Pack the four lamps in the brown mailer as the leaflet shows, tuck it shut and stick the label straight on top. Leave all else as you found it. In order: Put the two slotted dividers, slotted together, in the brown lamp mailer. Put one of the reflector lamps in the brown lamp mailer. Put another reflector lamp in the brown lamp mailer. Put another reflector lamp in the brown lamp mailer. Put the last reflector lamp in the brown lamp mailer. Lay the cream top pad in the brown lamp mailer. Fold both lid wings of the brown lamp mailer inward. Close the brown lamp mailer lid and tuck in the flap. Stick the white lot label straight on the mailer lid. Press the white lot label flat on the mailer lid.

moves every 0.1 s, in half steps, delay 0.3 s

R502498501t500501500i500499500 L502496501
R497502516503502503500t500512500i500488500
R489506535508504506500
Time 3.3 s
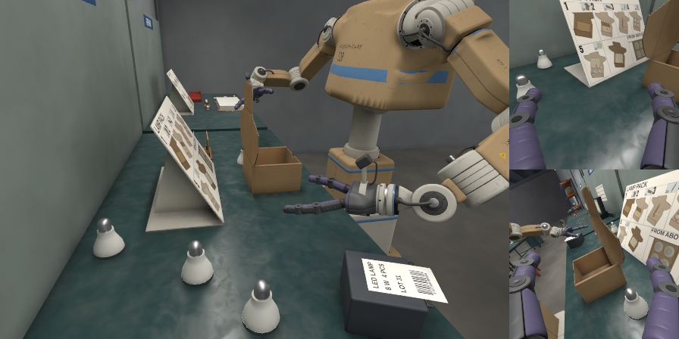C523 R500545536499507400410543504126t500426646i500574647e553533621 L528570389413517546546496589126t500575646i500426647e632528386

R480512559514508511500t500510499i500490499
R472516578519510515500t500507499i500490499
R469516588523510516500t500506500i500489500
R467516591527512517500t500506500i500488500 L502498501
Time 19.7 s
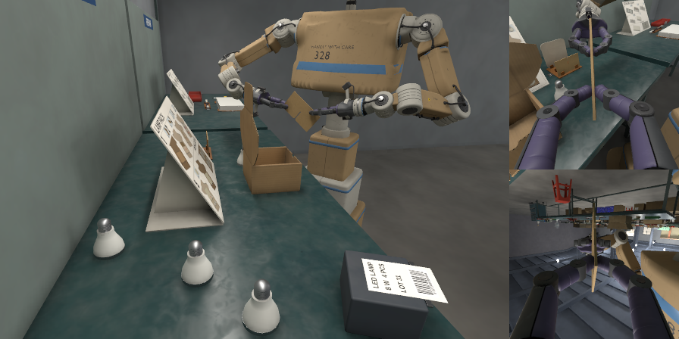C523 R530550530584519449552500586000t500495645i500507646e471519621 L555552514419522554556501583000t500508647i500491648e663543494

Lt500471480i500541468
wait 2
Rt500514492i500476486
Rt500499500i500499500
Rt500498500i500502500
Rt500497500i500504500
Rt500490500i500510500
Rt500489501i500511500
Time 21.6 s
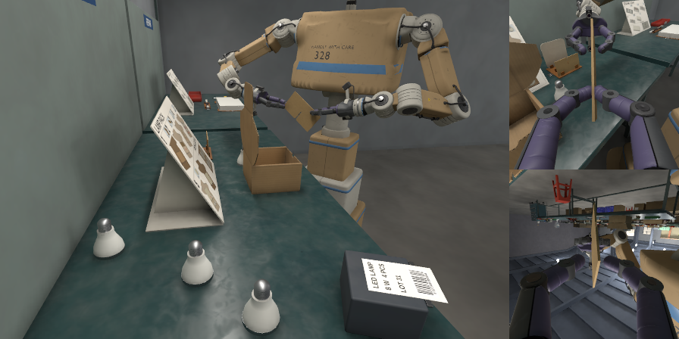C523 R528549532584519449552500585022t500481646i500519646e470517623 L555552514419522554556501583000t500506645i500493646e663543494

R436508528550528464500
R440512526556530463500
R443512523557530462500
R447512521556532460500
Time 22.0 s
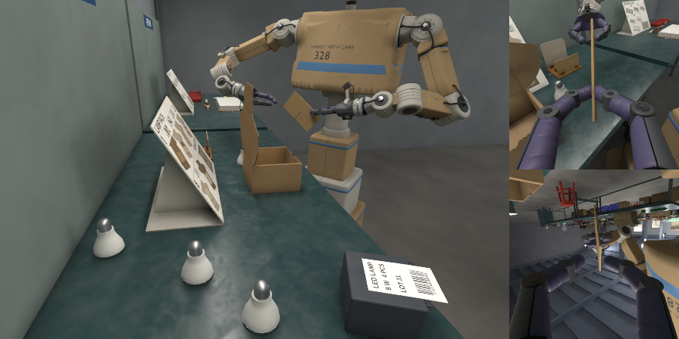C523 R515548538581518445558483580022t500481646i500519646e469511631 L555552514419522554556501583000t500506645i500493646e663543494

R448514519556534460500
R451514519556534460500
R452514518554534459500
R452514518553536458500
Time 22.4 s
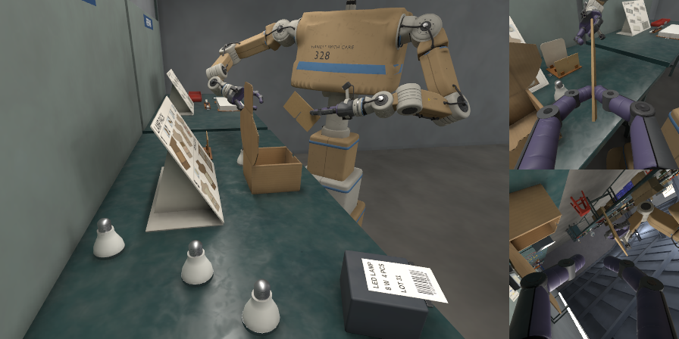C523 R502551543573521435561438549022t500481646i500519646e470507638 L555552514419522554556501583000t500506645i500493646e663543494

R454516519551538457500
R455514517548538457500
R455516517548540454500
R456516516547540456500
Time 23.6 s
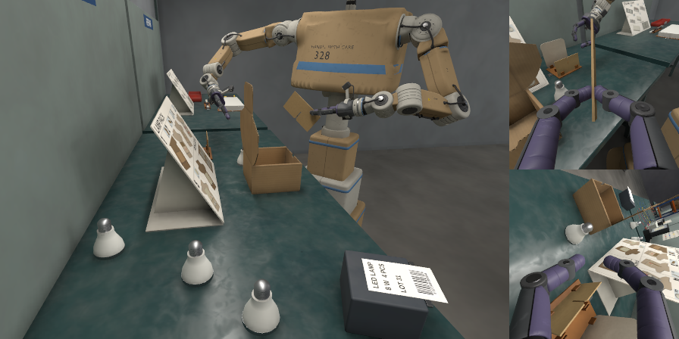C523 R469564554539544419461428442022t500481646i500519646e472495648 L555552514419522554556501583000t500506645i500493646e663543494

R455520517535552457500e497492495 Lt500472482i500541467
R452520518534554458500e497498495
R458518517532548464500e500508497
R467514515526538472500
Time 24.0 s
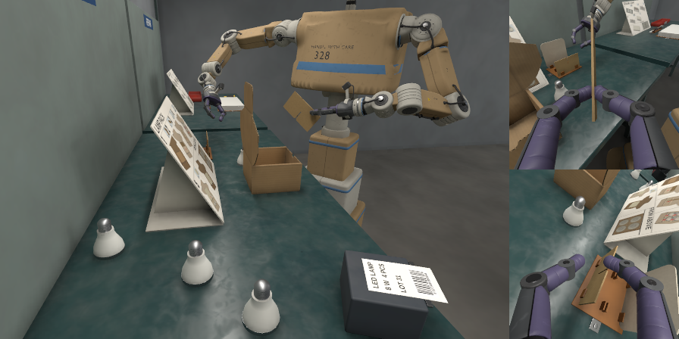C523 R459569558527555421423463449022t500481646i500519646e471492648 L555552514419522554556501583000t500506645i500493646e663543494

R478508511518526484500
hold
R503498503503502500500
R504496501500500500500
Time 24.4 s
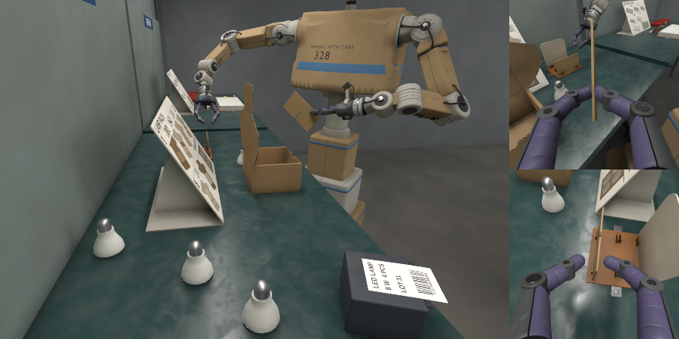C523 R449574561517566426403496475022t500481646i500519646e471493647 L555552514419522554556501583000t500506645i500493646e663543494

hold
hold
R506514487
R510530469
R513536459
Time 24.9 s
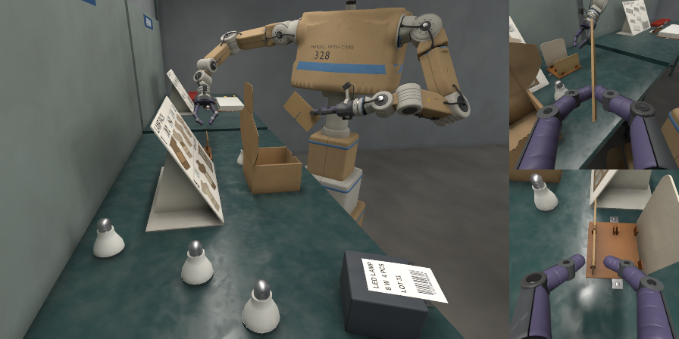C523 R448574562515568428402500480022t500481646i500519646e471494647 L555552514419523554556501583000t500506645i500493646e663543494

R512532460
R512528466
R510522475
R506510487
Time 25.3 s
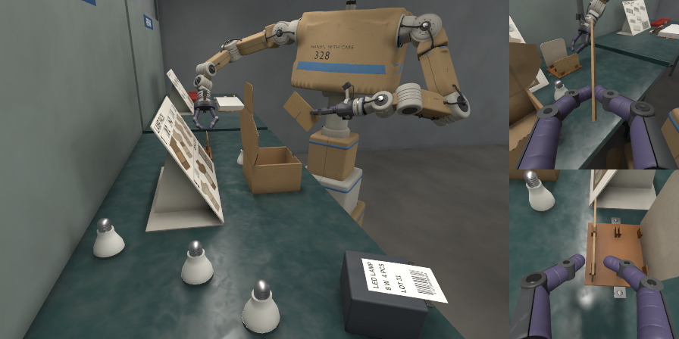C523 R449580556515568428402500480022t500481646i500519646e472504644 L555552514419523554556501583000t500506645i500493646e663543494

hold
hold
hold
hold
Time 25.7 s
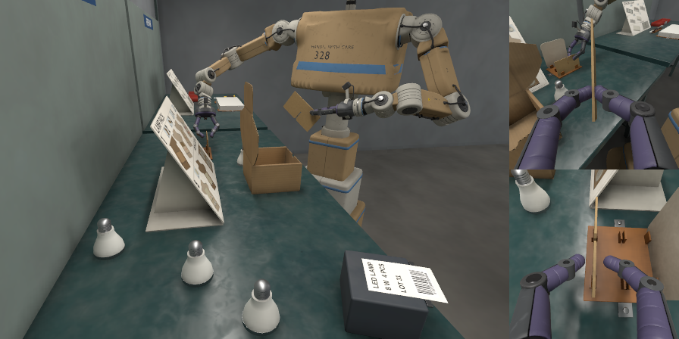C523 R450585550515568428402500480022t500481646i500519646e472511639 L555552514419523554556501583000t500506645i500493646e663543494

Rt500505500i500496500
hold
Rt500505500i500495500
Rt500505500i500495500
Rt500505500i500495500
Rt500505500i500495500
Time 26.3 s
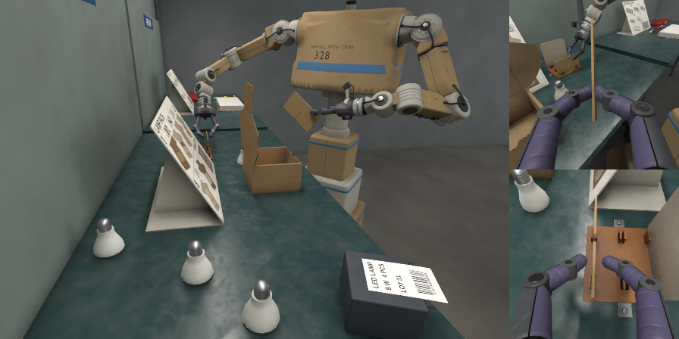C523 R450585550515568428402500480016t500484646i500517646e472511639 L555552514419523554556501583000t500506645i500493646e663543494

Rt500505500i500495500
Rt500505500i500495500
Ri500495500
Rt500511495i500483492
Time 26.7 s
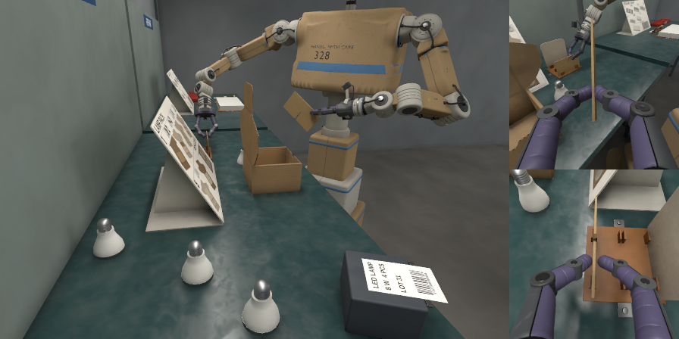C523 R450585550515568428402500480005t500490646i500511647e472511639 L555552514419522554556501583000t500506645i500493646e663543494

Rt500521487i500468479
Rt500530478i500458466
Rt500529480i500459468
Rt500529480i500458468
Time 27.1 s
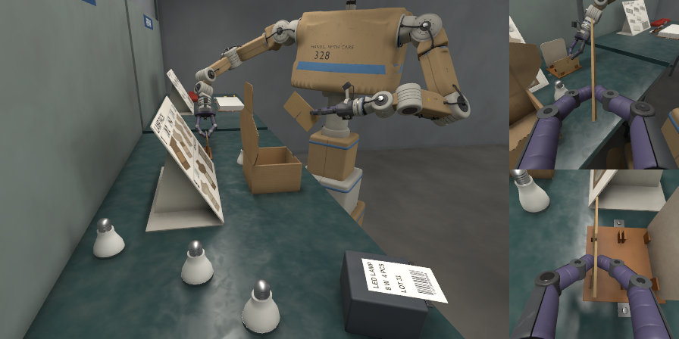C523 R450585550515568428402500480000t500494646i500508647e472511639 L555552514419522554556501583000t500506645i500493646e663543494

hold
R504494501
R504476501
R502454501
R502440501
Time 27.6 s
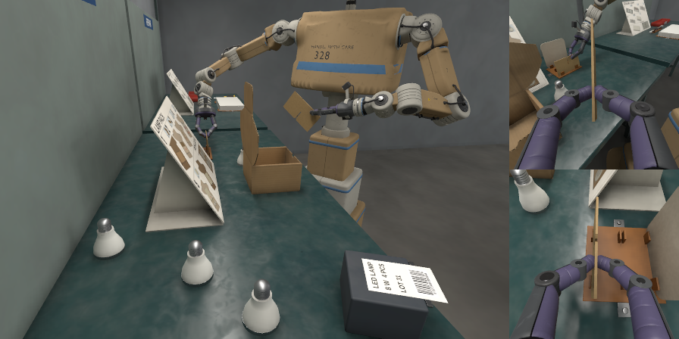C523 R450585550515568428402500480000t500495645i500507646e472511639 L555552514419522554556501583000t500506645i500493646e663543494

R504436501
R504440501
R503450503
R502468501
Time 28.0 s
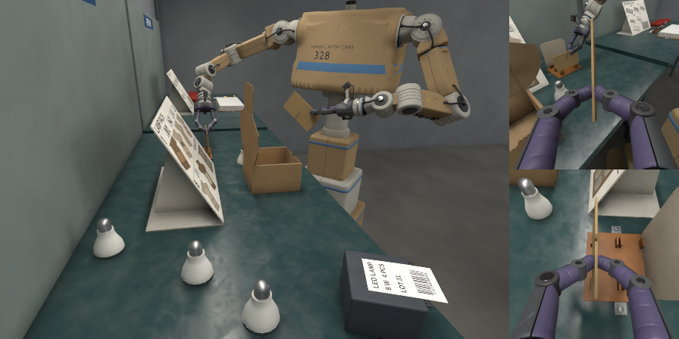C523 R450578550515568428402500480000t500495645i500507646e471506641 L555552514419522554556501583000t500506645i500493646e663543494

hold
hold
hold
hold
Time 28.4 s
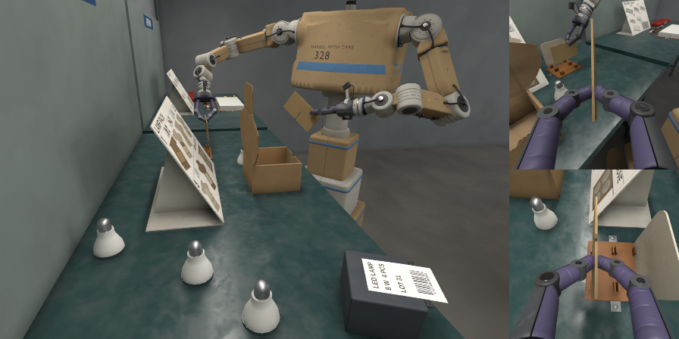C523 R450568550515568428402500480000t500495645i500507646e470499644 L555552514419522554556501583000t500506645i500493646e663543494

hold
R504492501 L503494500
R503478503e501492498 L503480500e500482497
R503462503e504482498 L503464500e500464497
R503450503e504474498 L503450503e498454499
R504444501e504470498 L503444503e498454496
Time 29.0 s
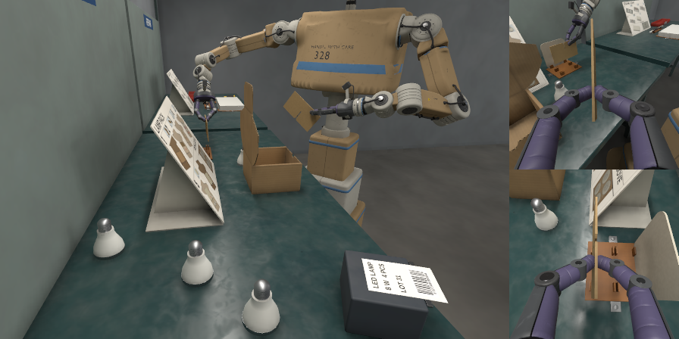C523 R450568550515568428402500480000t500495645i500507646e470499644 L555551514419522554556501583000t500506645i500493646e663543493

R504448501e504472498 L503448500e498456499
R503452503e504474495 L503454500e498456499
R503458503e505478494 L503458500e499458502
R504470501e506488492 L503470500e500460503
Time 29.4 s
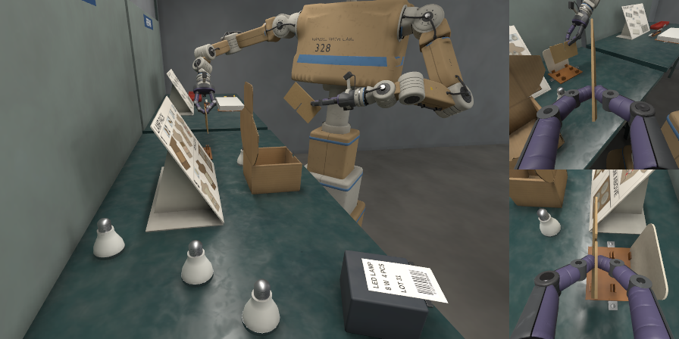C523 R450558550515568428402500480000t500495645i500507646e471493644 L555542514419523554556501583000t500506645i500493646e663534493

Re506502492
hold
hold
hold
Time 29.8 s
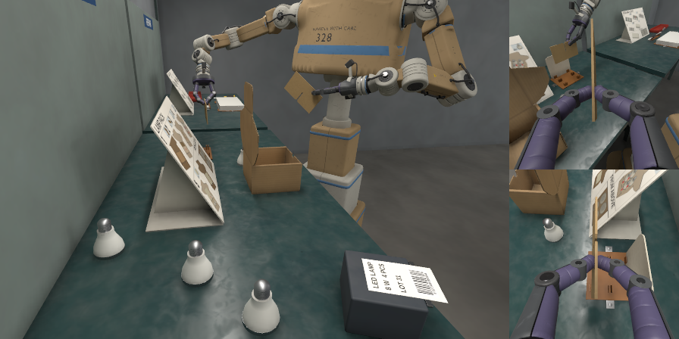C523 R450550550515568428402500480000t500495645i500507646e472489644 L555534514419522554556501583000t500506645i500493646e663525493

R503494503
hold
B502504495
B504509490
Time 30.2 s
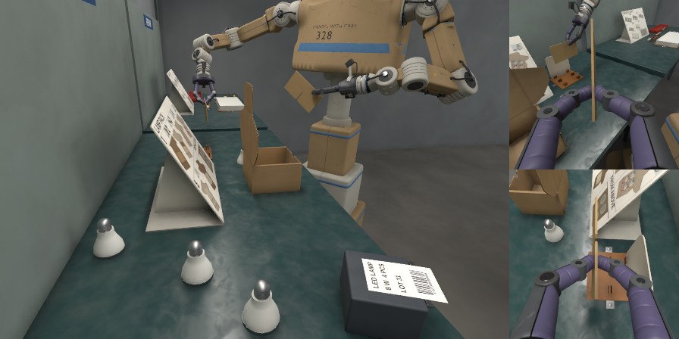C523 R450550550515568428402500480000t500495645i500507646e473489643 L555534514419522554556501583000t500506645i500493646e663524493

B503509491
hold
hold
hold
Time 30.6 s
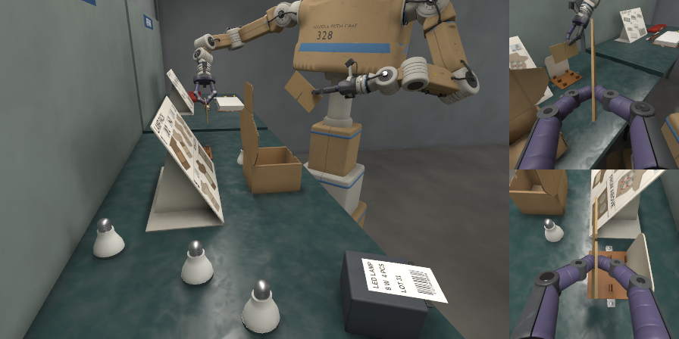C523 R451550551514568428402500481000t500495645i500507646e475489643 L555534513420522556557501582000t500506645i500493646e663524491

hold
hold
hold
hold
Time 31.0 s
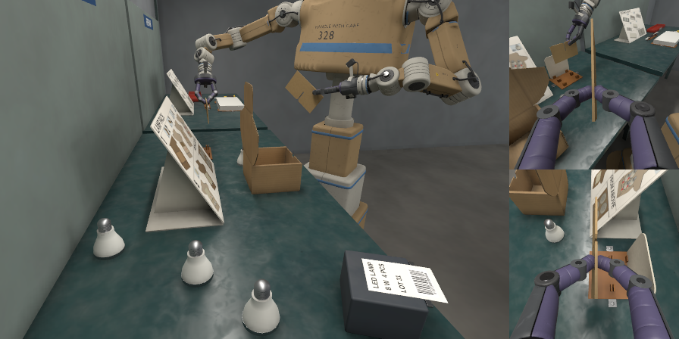C523 R451550551513568428402500482000t500495645i500507646e476489644 L555534513420523556558501582000t500506645i500493646e663524490

hold
Rt500528481i500458467
Lt500473482i500542466
R509496502
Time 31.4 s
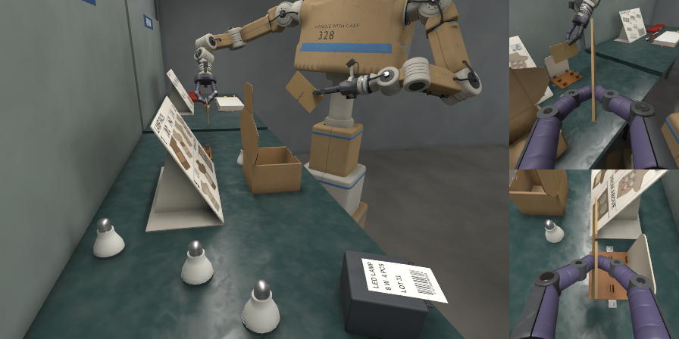C523 R452550551513568428402500482000t500495645i500507646e476489643 L556534512420522556558501582000t500506645i500493646e663524490

R532498503497500500500
R559500504
R582504500496500499500
R600504491493500499500
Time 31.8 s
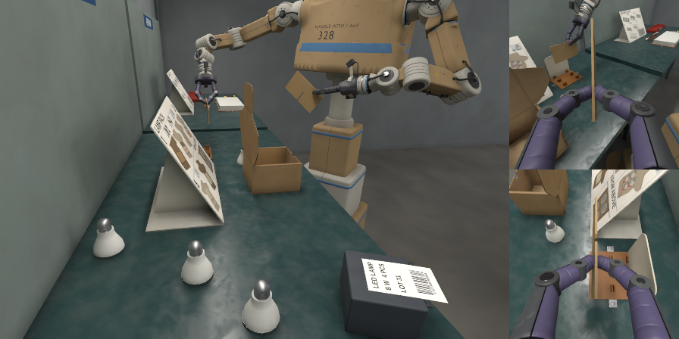C523 R452550551513568428402500482000t500495645i500507646e476489644 L555534512420522556558501582000t500506645i500493646e663524490

R607502479
R601500469494500501500
R597502458496500499500
R593500447
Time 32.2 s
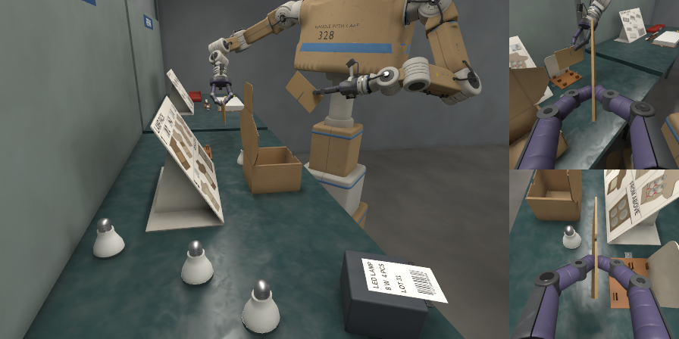C523 R471551549513565425402499482000t500495645i500507646e482492651 L556534513420522556558501582000t500506645i500493646e663524490

R589500436497500500500
R581500429
R575502421500500500500
R567502415502500501500
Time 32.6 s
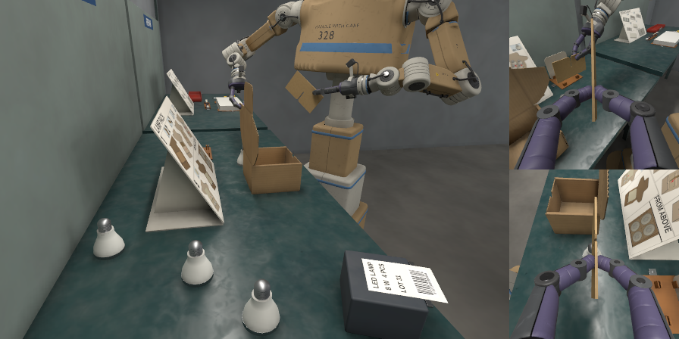C523 R490552539513564424402499482000t500495645i500507646e486502648 L556534512420523556558501582000t500506645i500493646e663524489

R558502410
R549502408502500501500
R543504403504502501500
R535506400
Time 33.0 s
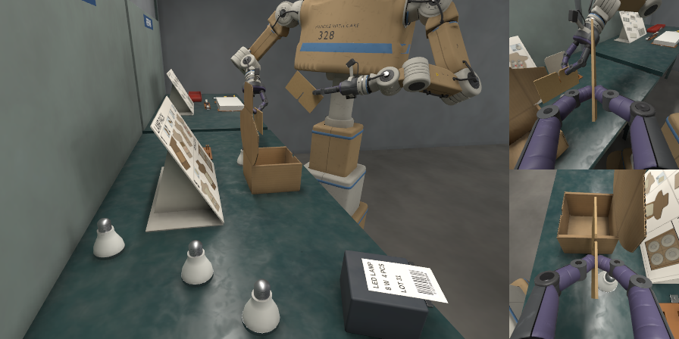C523 R504553521512564424402498483000t500495645i500507646e490517631 L556534512420523556557501582000t500506645i500493646e663524489

R525508399504500501500
R518510406506500502500
R510508418
R505506440502502501500
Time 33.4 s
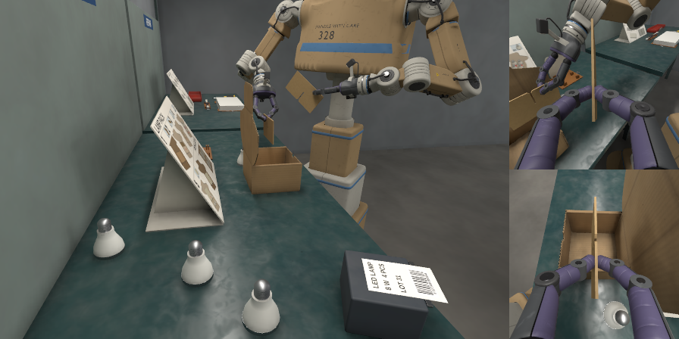C523 R512555500512566425401498483000t500495645i500507646e495525608 L556534512420522556557501582000t500506645i500493646e663524490

R501502470
hold
R497498503500500500500
hold
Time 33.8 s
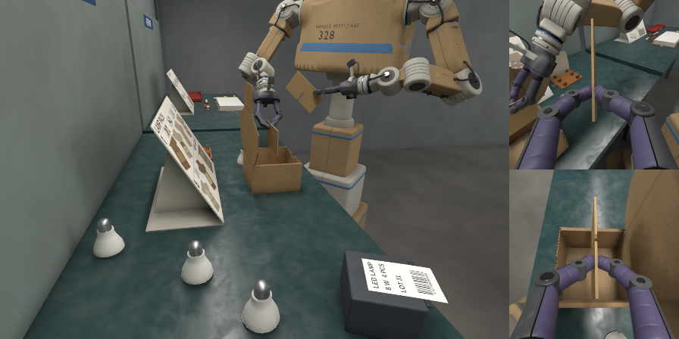C523 R514558483511568427401498483000t500495645i500507646e499524590 L556534512420522556557501582000t500506645i500493646e663524490

R500498503
L504500498
L512508482497494495500
R500500503 L522516464493486489500
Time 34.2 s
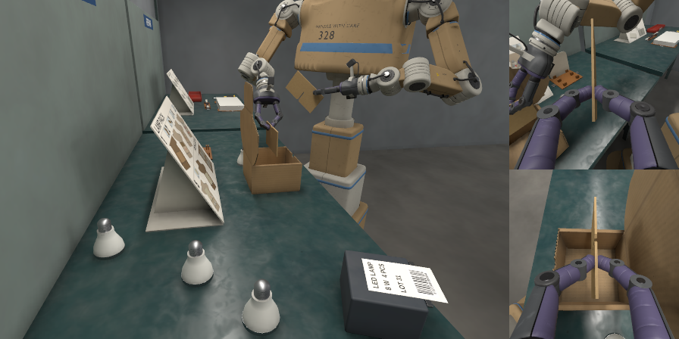C523 R514558483511568428401498483000t500495645i500507646e499524589 L556534512420522556558501582000t500506645i500493646e663524490

R501518506 L519522448490480484500
R502540507500500497500 L511528439487476481500
R501556506 L498528439488474480500
R499566504 L487526443489472478500
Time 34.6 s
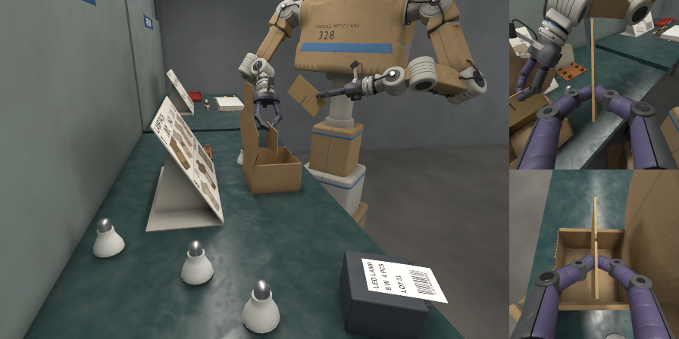C523 R514558483511568427401498483000t500495645i500507646e499524589 L559537506418528550552501585000t500506645i500493646e666523489

R500564503500500500500 L476524447491470480500
R502560504 L471524450492470478500
R500552503 L467524452493470477500
R500544503 L463524460493472477500
